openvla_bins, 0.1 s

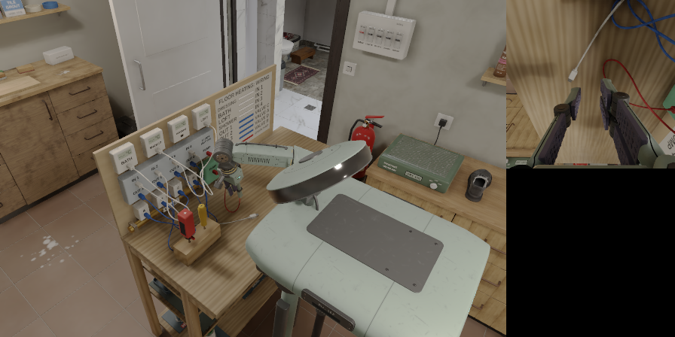R -69 95 1435, 15 64 76, -79 -38 48, 27. Base. Camera 1919, 1 -79 -62

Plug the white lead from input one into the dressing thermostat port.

138 141 139 128 144 141 58 128 128 128
